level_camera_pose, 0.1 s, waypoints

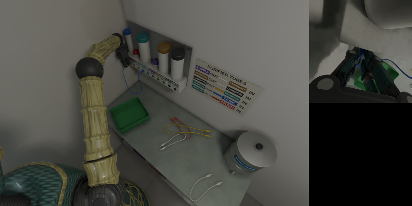R -292 836 978, 5 100 6, 75 0 -66, 13. Base. Camera 1174, -6 82 57, 100 7 0
R427709494505600506575500434013 B500500500

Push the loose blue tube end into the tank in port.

R427709494506600507576500435030
